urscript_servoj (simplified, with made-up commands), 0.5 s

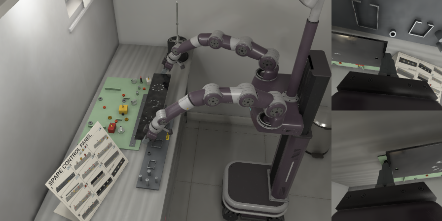R joints 13 69 4 50 10 29 -21, 707 -323 928, 46 -2 -89, 1 100 -2, 0. L joints 10 65 9 53 10 25 -18, 705 289 929, 48 1 -88, -1 100 1, 0. Torso joints 761. Base. Camera 361 1448 2309, 14 -71 -69, -99 -16 -3
right: servoj([0.2342, 1.2116, 0.0783, 0.8715, 0.1829, 0.5098, -0.3715])
right: rq_move(255)
left: servoj([0.1820, 1.1327, 0.1620, 0.9167, 0.1797, 0.4428, -0.3210])
left: rq_move(255)
set_torso([0.761])
set_base([0.000, 0.000, 0.0000])

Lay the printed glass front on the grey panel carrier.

right: servoj([0.2290, 1.2020, 0.0827, 0.8801, 0.2104, 0.5106, -0.3913])
left: servoj([0.1774, 1.1219, 0.1665, 0.9240, 0.2103, 0.4426, -0.3446])
set_base([-0.005, 0.019, 0.0000])
